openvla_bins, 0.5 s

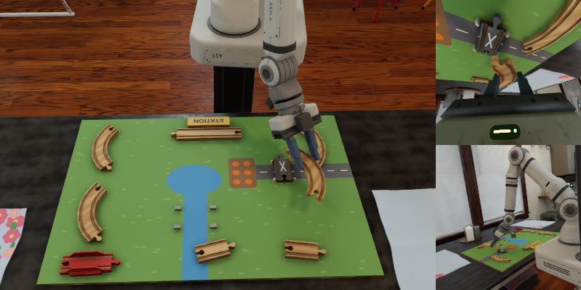R 211 34 988, 33 92 20, 85 -39 36, 37. Camera 828, 0 -68 -74

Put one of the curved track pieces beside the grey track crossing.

78 84 176 127 82 78 66
